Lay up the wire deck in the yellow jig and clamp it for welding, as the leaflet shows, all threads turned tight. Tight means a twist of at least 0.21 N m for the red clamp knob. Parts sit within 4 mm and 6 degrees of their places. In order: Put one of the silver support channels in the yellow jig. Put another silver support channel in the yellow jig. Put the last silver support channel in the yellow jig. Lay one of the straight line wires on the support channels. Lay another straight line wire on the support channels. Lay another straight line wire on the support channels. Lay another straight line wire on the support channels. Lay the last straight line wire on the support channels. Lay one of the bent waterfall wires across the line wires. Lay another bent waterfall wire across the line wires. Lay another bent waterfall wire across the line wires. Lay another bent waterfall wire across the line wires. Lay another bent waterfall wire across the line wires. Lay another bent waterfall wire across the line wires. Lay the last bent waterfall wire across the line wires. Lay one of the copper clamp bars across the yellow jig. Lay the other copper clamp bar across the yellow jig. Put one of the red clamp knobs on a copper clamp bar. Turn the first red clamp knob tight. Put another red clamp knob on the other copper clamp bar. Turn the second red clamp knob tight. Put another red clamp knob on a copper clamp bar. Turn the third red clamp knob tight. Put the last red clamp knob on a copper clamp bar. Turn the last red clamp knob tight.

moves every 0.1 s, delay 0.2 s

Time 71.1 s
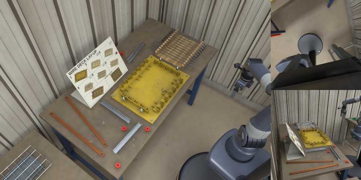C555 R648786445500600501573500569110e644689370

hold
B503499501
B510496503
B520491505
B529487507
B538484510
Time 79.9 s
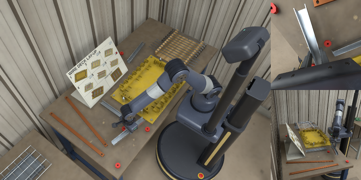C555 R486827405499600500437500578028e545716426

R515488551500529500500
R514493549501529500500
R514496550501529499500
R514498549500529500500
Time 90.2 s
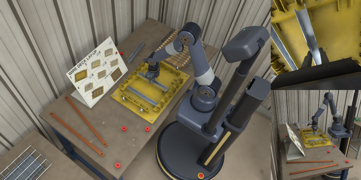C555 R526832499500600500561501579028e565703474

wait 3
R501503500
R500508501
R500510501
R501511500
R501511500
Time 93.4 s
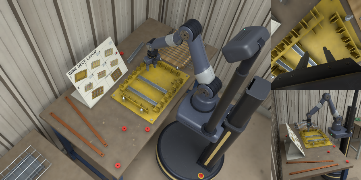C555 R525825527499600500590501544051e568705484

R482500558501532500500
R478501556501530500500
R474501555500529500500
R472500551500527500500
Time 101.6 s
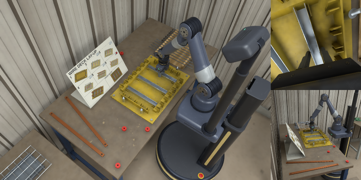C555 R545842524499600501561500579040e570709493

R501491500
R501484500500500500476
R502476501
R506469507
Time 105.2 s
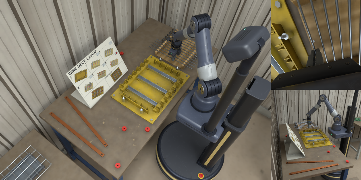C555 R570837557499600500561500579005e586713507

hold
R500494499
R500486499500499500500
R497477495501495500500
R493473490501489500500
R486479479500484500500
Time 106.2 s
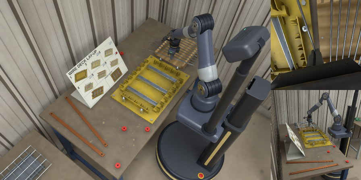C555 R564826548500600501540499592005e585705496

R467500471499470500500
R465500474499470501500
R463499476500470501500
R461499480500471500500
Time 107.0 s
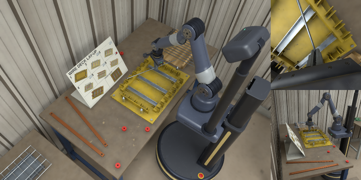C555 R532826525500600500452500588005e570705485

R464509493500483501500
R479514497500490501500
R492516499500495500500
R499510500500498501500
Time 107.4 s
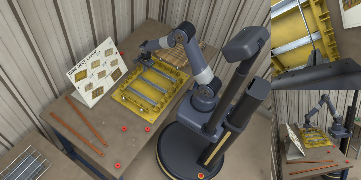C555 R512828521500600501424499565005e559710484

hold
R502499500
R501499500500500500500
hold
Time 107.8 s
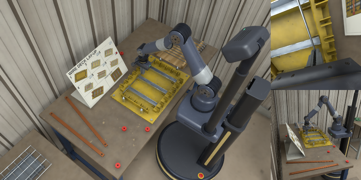C555 R510833521499600501421499561005e556713486

hold
hold
hold
hold
hold
R502499500
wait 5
R501499500
hold
hold
R501502500
R501506499
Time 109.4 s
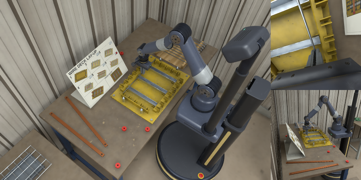C555 R510833521499600501421499561005e556713486

R501508499
R501509499
R501508500
R501506500
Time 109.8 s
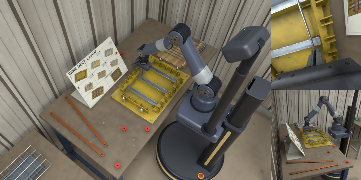C555 R510835521499600501421499561005e555714487

hold
hold
hold
R501500500500500500511
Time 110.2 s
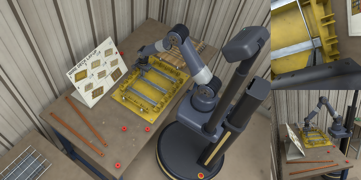C555 R510838521499600501421499561005e554716488

hold
hold
hold
R501496499
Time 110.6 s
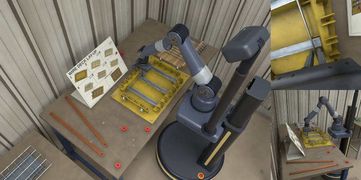C555 R510838521499600501421499561016e554716488

R501490499
R502483501500502500500
R504476503500504500500
R513473508500510500500
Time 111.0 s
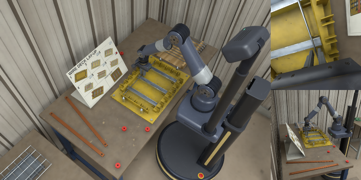C555 R510836521500600501421499561016e555715487

R526474517500517500500
R539479525500526500500
R549486532500534500500
R553492535500539500500
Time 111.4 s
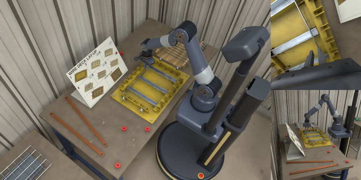C555 R519825526499600501435499576016e562709485

R555496536500543500500
R556498536500545500500
R555499536500544500500
R554500536500541499500
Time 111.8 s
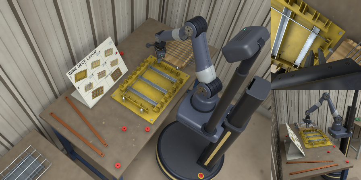C555 R542822541499600500491499600016e575705490

R551501534500535499500
R545502530501528499500
R537502525501520499500
R524504516500512500500
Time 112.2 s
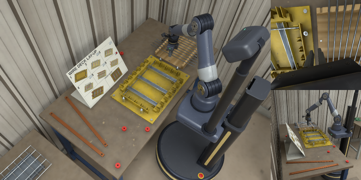C555 R565822556499600500548500588016e586706497

R513507508500506500500
R506507503
hold
hold
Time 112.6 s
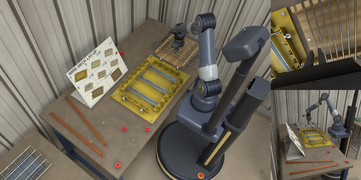C555 R575824562499600500561500579016e591708502

hold
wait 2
R499500499
hold
hold
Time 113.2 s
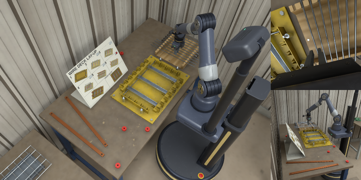C555 R575825562499600501561500579016e591708503

hold
R500504499
R500508500
R500515500
R501519500
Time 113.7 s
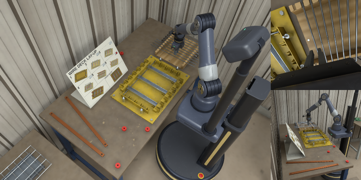C555 R575826562499600501561500579016e590709503

R501519499
R500516499
R500513499
R500509500500500500484
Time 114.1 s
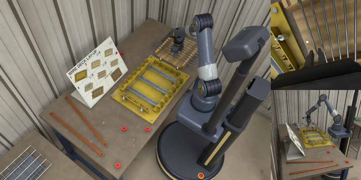C555 R575834562499600501561500579016e589712507

hold
hold
hold
hold
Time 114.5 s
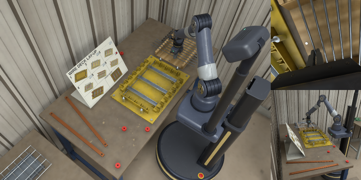C555 R575837562500600500561500579006e589715510

hold
R500494499
R500488499
R499480496501496500500
R497475492500491500500
R492478482500487500500
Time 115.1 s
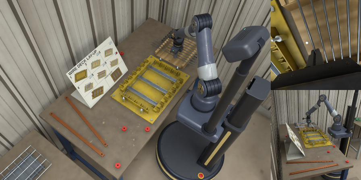C555 R574835562500600500561500579005e589713508

R487486471500484500500
R483493463500480500500
R479497460500475500500
R476499461500473500500
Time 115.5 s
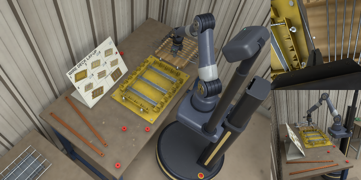C555 R571827554500600501545499589005e588707500

R475499464499473501500
R474500467499473501500
R473500470500472500500
R471499472500473500500
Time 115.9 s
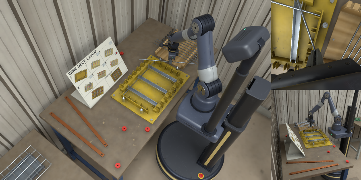C555 R560826538500600501507499600005e584702491

R469499474500473500500
R465499475500473501500
R462499477499473501500
R460499479499474500500
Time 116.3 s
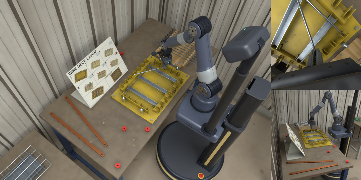C555 R547826526500600501465499594005e578701484

R458501480500476500500
R463506484500481501500
R472510488499486501500
R484514494499492501500
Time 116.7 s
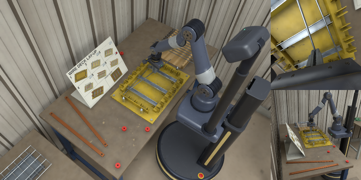C555 R529826516500600501431499572005e569703480

R494515498500496500500
R500509500
R501503500
hold
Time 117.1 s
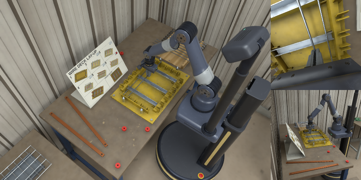C555 R520832513500600500421500561005e561708482

hold
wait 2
R502499500
hold
hold
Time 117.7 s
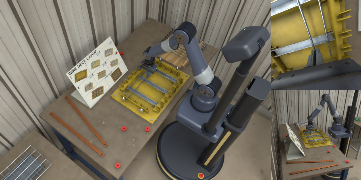C555 R520833513500600501421500561005e561708482

R501499500
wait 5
R501502500
R501506500
R501509499
R501509499
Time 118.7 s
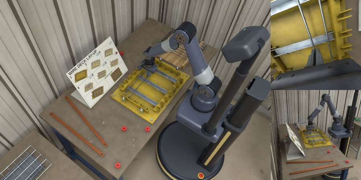C555 R520833513500600501421500561005e561708482

R501508500500500501500
R500506500
R501503500
hold
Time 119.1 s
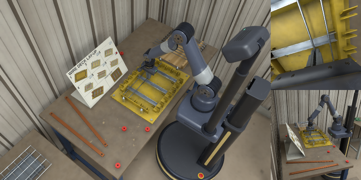C555 R520838513499600501421499561005e559710484

hold
hold
R500500500500500500511
hold
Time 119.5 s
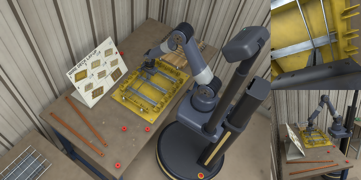C555 R520839513499600501421499561005e558711484

hold
R501499499
R501496499
R501490500
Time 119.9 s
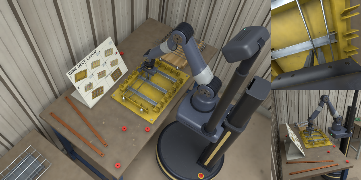C555 R520839513499600501421499561016e558711484

R502482502500502500500
R505475504500505500500
R513473511500510500500
R525474523500518500500
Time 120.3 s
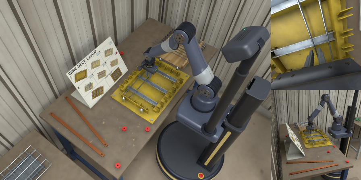C555 R521833514499600501422499563016e561709483

R536479534500526500500
R544486541500534500500
R548492545500540500500
R549496547500543500500
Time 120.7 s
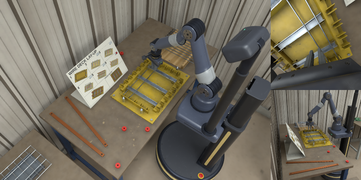C555 R533823525499600501446499584016e571703483

R549499548500544500500
R549500547500543499500
R547500545500540499500
R546501545500536499500
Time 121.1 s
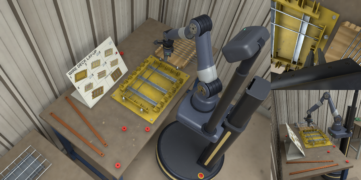C555 R555822545499600500508500600016e582703491

R540502539501528500500
R534502532501520500500
R523504521501512499500
R512508512500506499500
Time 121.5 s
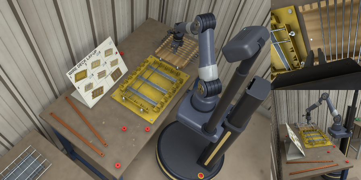C555 R574822563499600500554500584016e590707501

R504508504
hold
R501500499501500500500
hold
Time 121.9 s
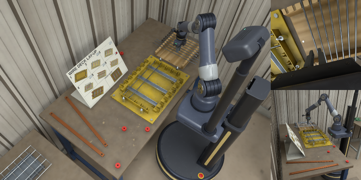C555 R579825567499600500561500579016e592710506

hold
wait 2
R499500499
hold
hold
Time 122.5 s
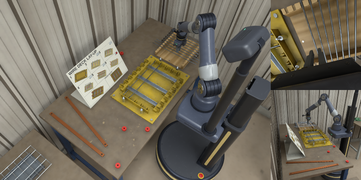C555 R579825567499600501561500579016e593710506

hold
R500503499
R500508500
R500514500
R500519500
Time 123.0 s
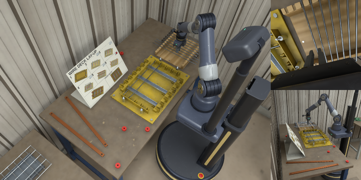C555 R579826567499600501561500579016e592711506

R500519499
R500516499
R500512500
R500509500500500500484
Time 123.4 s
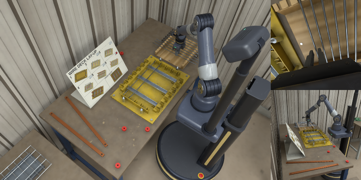C555 R579834568499600501561500579016e591714510

hold
R501501499
hold
hold
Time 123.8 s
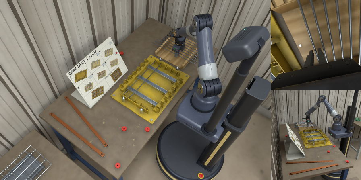C555 R579837568500600501561500579016e591717512

hold
hold
hold
hold
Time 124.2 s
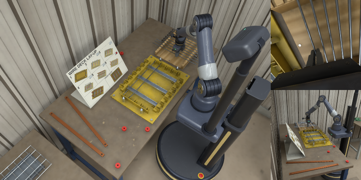C555 R579837568499600501561500579006e591717512

hold
R500493500
R499486498500499500500
R494481491500495500500
R488479483500489500500
R480482471500482500500
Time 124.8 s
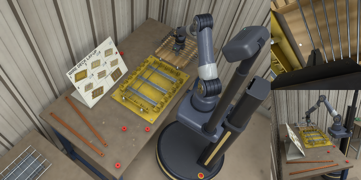C555 R578835567500600501561500579005e591715511

R472487461500476500500
R470492459500473500500
R471495460500471500500
R473497462499470501500
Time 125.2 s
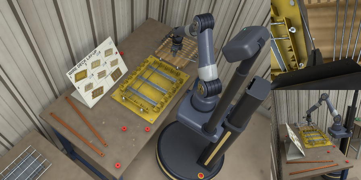C555 R570827556500600501538499592005e588708501

R474498464499470501500
R474499465500471500500
R473499464500470500500
R473499464500471501500
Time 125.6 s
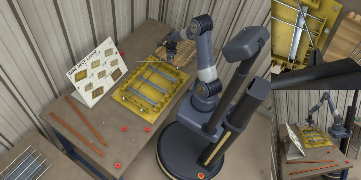C555 R557826539500600501494499600005e582703492

R473500462499471501500
R471502460499471500500
R470504459500472500500
R473506463500477501500
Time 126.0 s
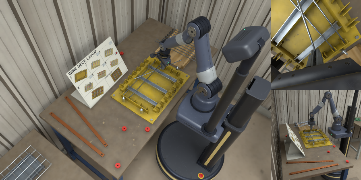C555 R544826523500600501451499587005e577701484

R478508469499483501500
R487512482499491501500
R494514492500496500500
R499508498500499500500
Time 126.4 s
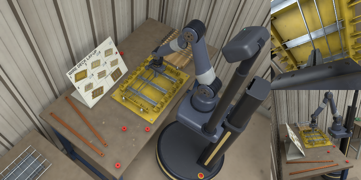C555 R532829508500600501423499564005e569702477

R500502500
hold
hold
hold
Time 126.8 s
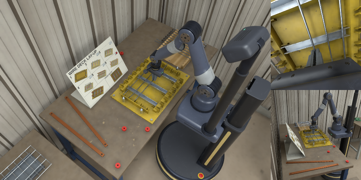C555 R530833505500600501421499561005e566704478

hold
hold
R502499500
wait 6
R500503500
R500506500
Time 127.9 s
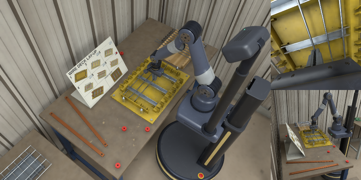C555 R530833506500600501421499561005e566703478

R500508500
R501509500
R501509499
R501507500
